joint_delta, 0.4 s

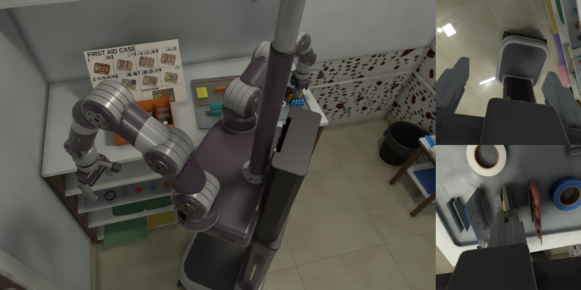R joints 107 64 21 55 0 40 -138, -86 -672 57, 0 0 -100, 52 -85 0, 3. L joints -1 23 20 108 0 29 1, 418 179 212, 0 0 -100, 0 -100 0, 94. Torso joints 816. Base. Camera -130 559 1168, 20 -57 -80, -93 -36 2

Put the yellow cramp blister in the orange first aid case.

R500416500549499537501497 L500500500500500500499500 B500500500
